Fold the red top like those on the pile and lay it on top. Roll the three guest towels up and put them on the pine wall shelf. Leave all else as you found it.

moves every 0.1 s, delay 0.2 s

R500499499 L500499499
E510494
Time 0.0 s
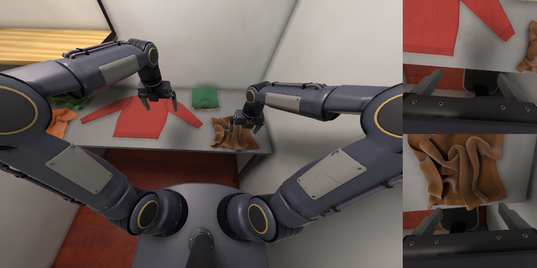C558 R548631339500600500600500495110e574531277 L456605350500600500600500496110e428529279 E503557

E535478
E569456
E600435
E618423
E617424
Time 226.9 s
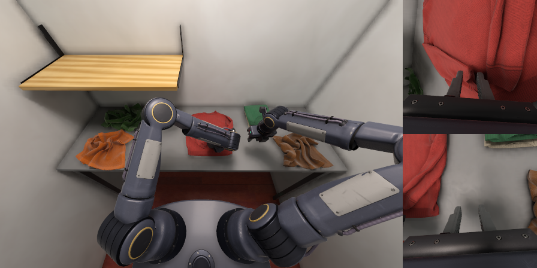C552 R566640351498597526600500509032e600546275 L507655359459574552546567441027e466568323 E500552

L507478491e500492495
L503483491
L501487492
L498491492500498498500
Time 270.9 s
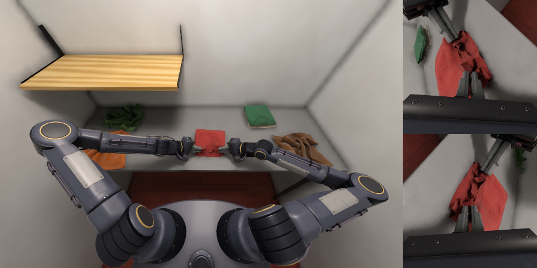C552 R524655345431562537459424551005e629612279 L497655345572562532456576452004e393576306 E500552

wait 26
R499500498 L498501497
R499502497 L496502495
R499503497 L495502494
R499502497500500500523 L495502495500500500524
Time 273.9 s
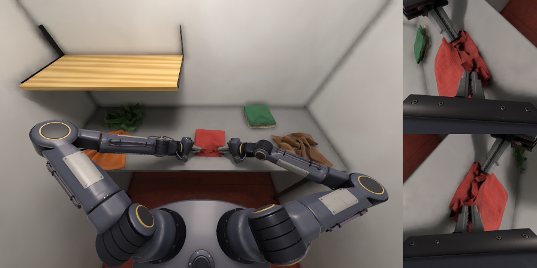C552 R524656344431562537459424550005e629612279 L496656344572562532456576452004e392577305 E500552

hold
hold
R500500499
hold
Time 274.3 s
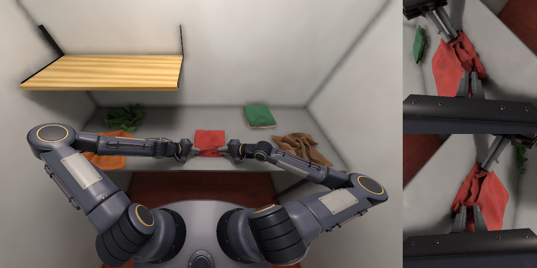C552 R523656344431562537459424551027e629612279 L495656343572562532456576452007e390578304 E500552

hold
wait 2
R500499499 L499500498
R501499497 L498499496
R502498494 L497498494
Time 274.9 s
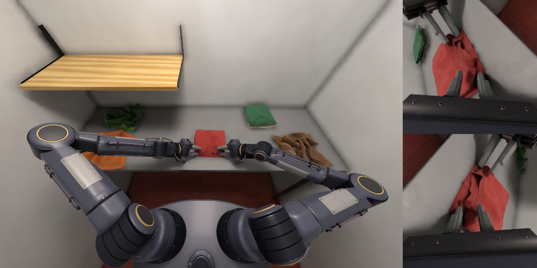C552 R524656344431562537459424551028e629612279 L495656343572562532456576452028e390578304 E500552

R503498493 L497498493
R504497493500501500500 L496497493500499500500
R505494494498504501500 L494494494497496499500
R507490495495507502500 L493491495495493498500
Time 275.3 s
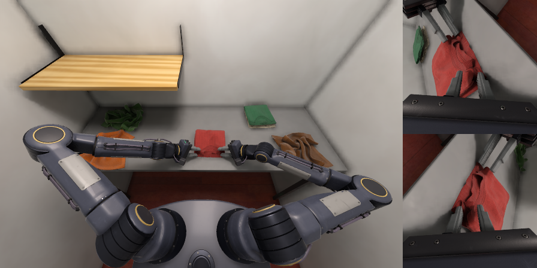C552 R525656342431562537460424551028e630612276 L494656341572562532456576452028e389578302 E500552

R508487495494509502500 L492487496494491498500
R508486496493509502500 L492485496494491498500
R507487497494509502500e502488492 L493486497493491498500
R505489498493509502500 L494490498493490498500
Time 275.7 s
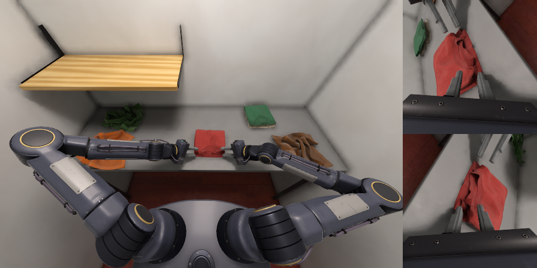C552 R528651340434563540469428562028e631606273 L490650339569563535465572440028e387574297 E500552

R503493499492511503500 L497494499492488497500
R501497500491513503503 L498497500491486497503
R500499500490515503500 L498498501490485497500e496510502
R501499500490515503504 L499499500490486497500
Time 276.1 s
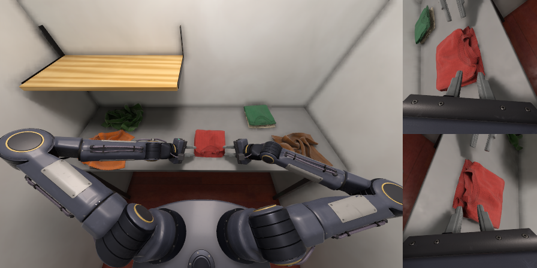C552 R530649340438565543481434573028e631601272 L489649340565565539477566428028e385575295 E500552

R501499500490514504500 L499499499490486497500
R501498500490514504500 L499499500489485497500
R501498500490515504500 L499499500489484497500
R501499500490515503500e496498509 L499499501490485497503
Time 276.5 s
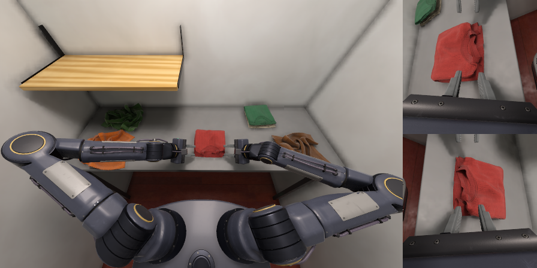C552 R530648340444569546503446584032e630597274 L489648340559569542499553415031e384577296 E500552

R500499500490515503500 L499499500490485497500
R500499500490514504504 L499499501490485497500
R501499500490514504500 L499499501489485497500
R501500500490515503505 L499499501490485497503
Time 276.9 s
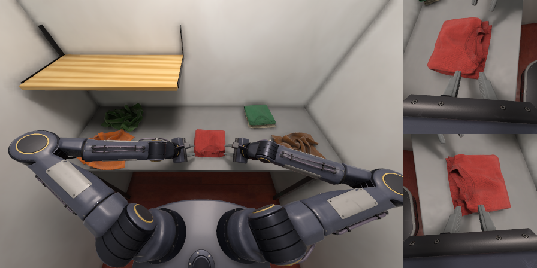C552 R530648341450573547523459588032e628595277 L488648340553573544520540411034e385579299 E500552

R501499501490515503500 L499499501490485497500
R500499501490515504500 L500499500490485497500
R501499501490514504500 L500499501490486497500
R500500500489514503500 L500500501489485497500
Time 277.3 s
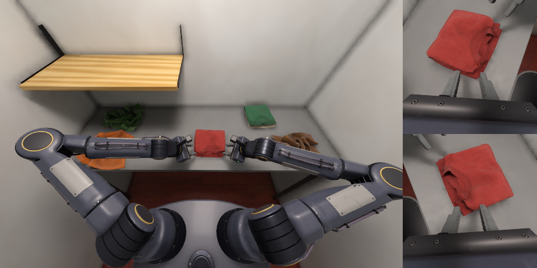C552 R531648341456577546541472587037e627592281 L488648341547576544538527412037e387579301 E500552

R500500501490514503500e495497511 L499500502489485497500e505503507
R500499501490514503504 L499500501490485497504
R501499502490514504500 L500500501490486497500
R500499502490515503505 L500499502490486497505
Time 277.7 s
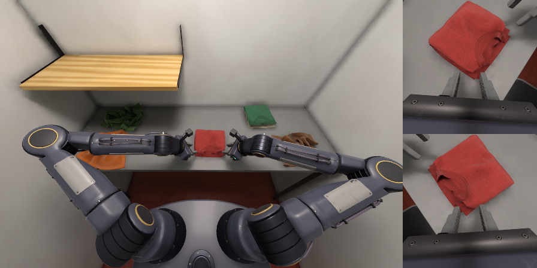C552 R531648342461582543559487579037e624590285 L488648342541581541557512419037e390579304 E500552

R500500502490515503500 L501499502490485497500
R499500502490515503506e494498512 L500500503490484497500
R501500502490514504500 L501500503489485497500
R500500502490514504508 L501500503489486497500
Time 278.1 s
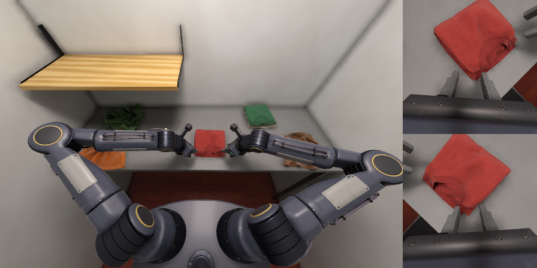C552 R531648343466586538575501566037e622588289 L488648343536585538573499432042e392578307 E500552

R500500503490514503500 L501500503490486497500
R499499503490514503500 L501499503490485497504e505504507
R499499504490515503500 L501499504490485497500
R499499504490515504500 L502500504490485497505
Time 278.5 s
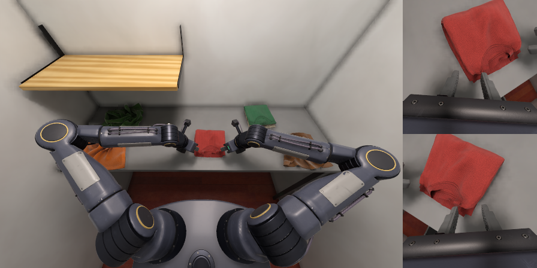C552 R531648345468589532586513549045e620587292 L489648345533589532586486450042e395579309 E500552

R499500504490514504500 L502500505490485497500
R499500504490514503504e495502509 L503500505490485496500
R499500505490515503500 L503500505489485496500
R498500505490515503505 L503500505489485497503
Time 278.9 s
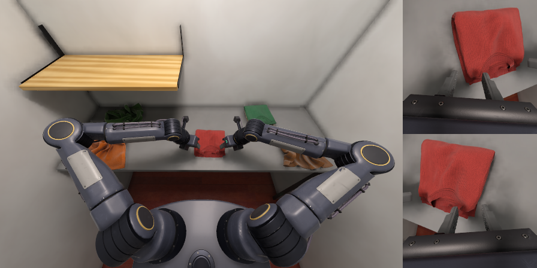C552 R531648347470592525594524524045e617586296 L490648347531592524594475475047e397579312 E500552

R499499506490514504500 L503499506490485497500
R499499506491513504500 L503499506491486497500
R499500504494509502500 L502499504494491498500
hold
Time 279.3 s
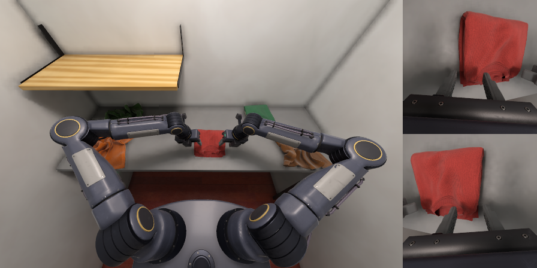C552 R530648350469594518595531501050e615586299 L491648350531594517595469499050e400580314 E500552

hold
hold
R499503500 L500504500e499507503
R497508501500500500497e499509506 L500509501500500500497
R496511502 L500512502
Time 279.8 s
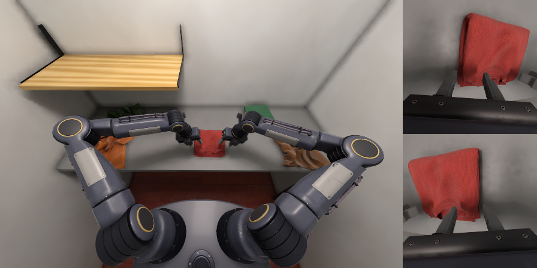C552 R530648350470594517595531500050e615586300 L491648350531594517595469500050e400581315 E500552

R497512501 L500511502
R498510500 L500510501501500500496
R498510500 L500510500
R499510500 L500511499
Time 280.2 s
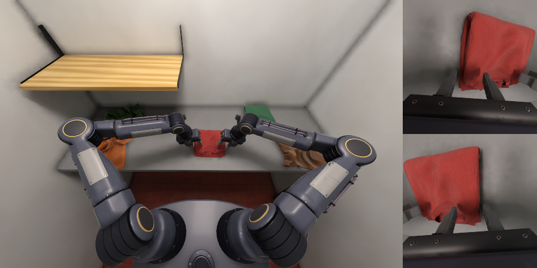C552 R529654351470594517595531500047e614590302 L491654351531594517595469500046e401584316 E500552

R500511499 L500511499
R500510499 L500510499
R500510499500500500493 L499509499500500500494
R498506499 L500506499
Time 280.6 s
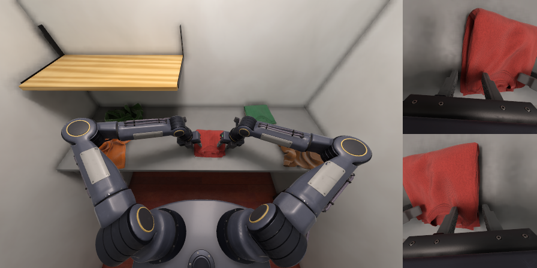C552 R529658351470594517595531500047e614592303 L492658351531594517595469500046e401586317 E500552

R498502499500500500494 L502503499500500500494
R497500499
R498501500500500500493 L502500500500500500493
R497501499 L502500500
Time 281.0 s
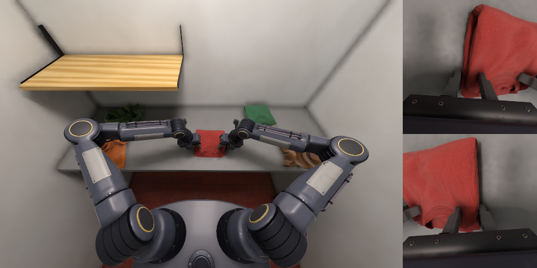C552 R528660351470594517595531500034e614593304 L492660351531594517595469500034e401587318 E500552

R498501499500500500494 L502501499500500500494
R497500499 L502501499
R498500499500500500494 L502500499500500500494
R497500499 L503500499e502505503
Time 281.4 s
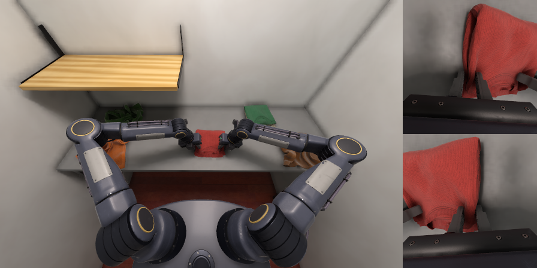C552 R527661351470594517595531500022e613593304 L493661351531594517595469500022e402587319 E500552

R497500499e500504502
L501500499
hold
hold
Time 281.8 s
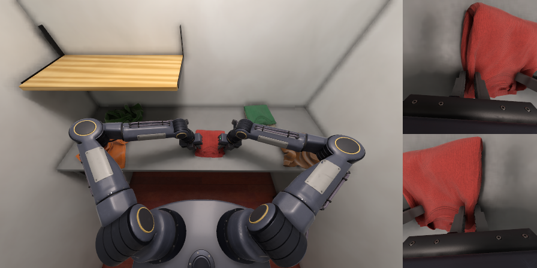C552 R526661351470594517595531500016e613594305 L494661351531594517595469500016e403588319 E500552

R500500499501500500492 L500499499500500500492
R500499499501500500492 L500499499500500500492
R500499499500500500492 L500499499500500500492
L500500499500500500495
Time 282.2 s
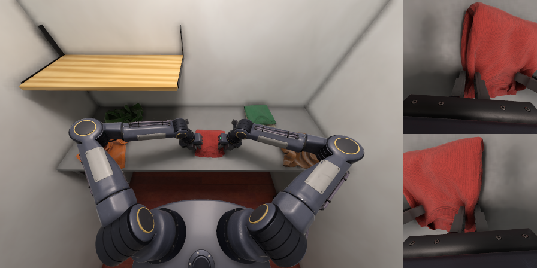C552 R526660351470594518595531500016e613593305 L494660351531594517595469500008e403588319 E500552

hold
hold
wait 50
R500495500 L498496500
R500490499 L498490499
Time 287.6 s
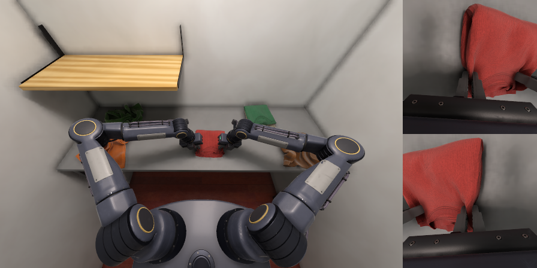C552 R526660351469594517595531500009e613593305 L494660351531594517595469500006e403588319 E500552

R500486499 L498486499
R500485499 L499486499
R500485500 L499486500
R501486499e500496498 L500486499
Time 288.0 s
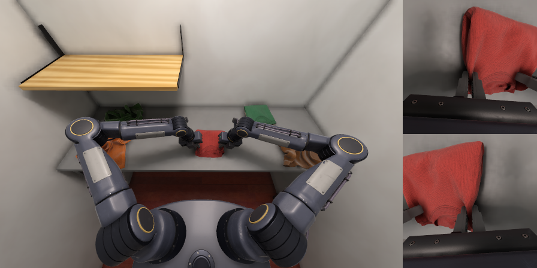C552 R526655351469594517595531500008e613590304 L493655351531594517595469500006e402585318 E500552

R501486499e499497499 L500485499
R501486499 L499486499
R500490499 L499491500
L499497499
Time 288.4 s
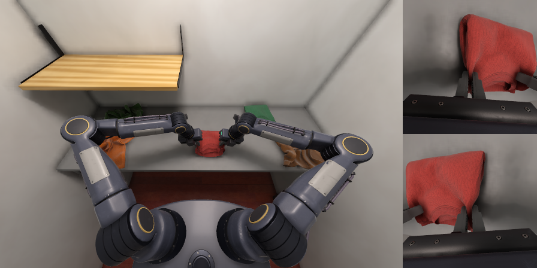C552 R527650351469594517595531500008e613588303 L493650351531594517595469500006e402582317 E500552

hold
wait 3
R500500500
R501500500
hold
